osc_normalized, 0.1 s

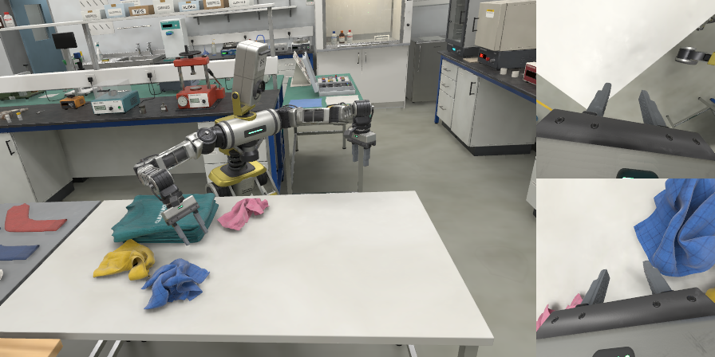R 496 -509 888, 48 18 -86, 4 -98 -19, 60. L 574 178 963, 0 0 -100, -99 10 0, 50. Base. Camera 1534 -889 1571, -76 50 -42, 58 81 -8

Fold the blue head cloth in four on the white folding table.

[0.087, 0.044, -0.023, -0.029, -0.008, 0.027, -0.09, 0.000, 0.000, 0.000, 0.000, 0.000, 0.000, 0.10, 0.000, 0.000, 0.000]
